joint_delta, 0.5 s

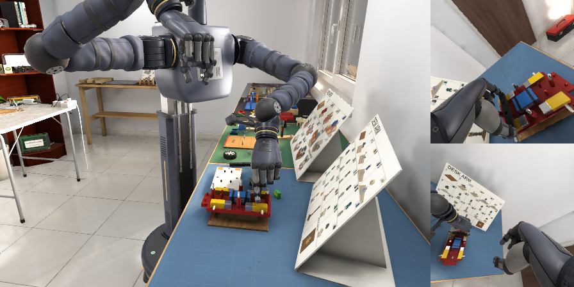R joints 88 77 -57 116 88 -84 25, 470 -330 1142, 0 0 -100, 97 26 0, 16, tips 15 25 124, 15 69 126, 6 44 74, -10 40 66, -22 39 59. L joints 75 1 -98 77 52 -45 40, 532 -180 842, 4 -3 -100, -63 78 -5, 56, tips 15 3 125, 15 -92 127, 6 -45 63, -10 -43 56, -22 -42 51. Torso joints 680. Base. Camera 980 -722 1216, -71 62 -33, 66 75 0

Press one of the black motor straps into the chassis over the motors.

R499499500498500501499501t500500500i500500500m500500500l500500500 L484496495484488513498485t501460498i501526500m500500500r500500500l501501501 B500500500
